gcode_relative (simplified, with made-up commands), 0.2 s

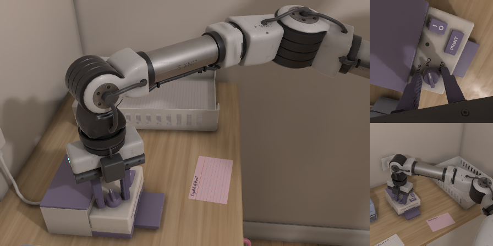R 622 522 73, 1 1 -100, -24 -97 -1, 34. Camera 198 710 567, 62 -51 -60, -64 -77 0

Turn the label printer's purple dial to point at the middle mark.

G91 G1 X0.0 Y0.0 Z0.0 A0.0 B0.0 C0.0 S37.3
